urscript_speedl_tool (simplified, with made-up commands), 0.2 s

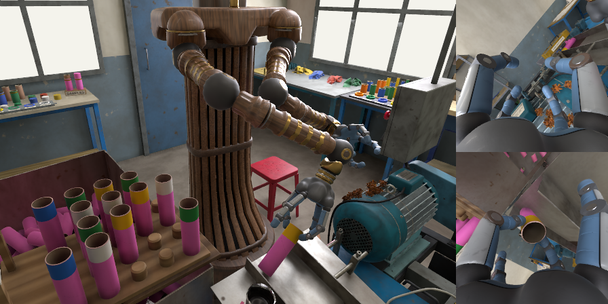R 217 653 741, -49 80 -36, 59 -1 -81, 46, tips 0 -31 178, 117 0 177, -1 35 178, -116 0 177. L 517 513 1012, 20 0 -98, -98 0 -20, 79, tips 0 50 179, 49 0 179, 0 -49 179, -49 0 179. Base. Camera 1598, 0 45 89, 100 -1 0

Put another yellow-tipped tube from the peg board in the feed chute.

right: speedl(in_tool([0.090, 0.004, 0.115, -0.02, 0.71, -0.02]), a=5)
right: rq_move(214)
right: set_thumb([0.000, 0.000, 0.000])
right: set_index([0.000, 0.000, 0.000])
right: set_middle([0.000, 0.000, 0.000])
right: set_ring([0.000, 0.000, 0.000])
left: speedl(in_tool([0.001, 0.003, 0.000, 0.00, 0.00, 0.00]), a=5)
left: rq_move(152)
left: set_thumb([0.000, 0.000, 0.000])
left: set_index([0.000, 0.000, 0.000])
left: set_middle([0.000, 0.000, 0.000])
left: set_ring([0.000, 0.000, 0.000])
set_base([0.000, 0.000, 0.00])
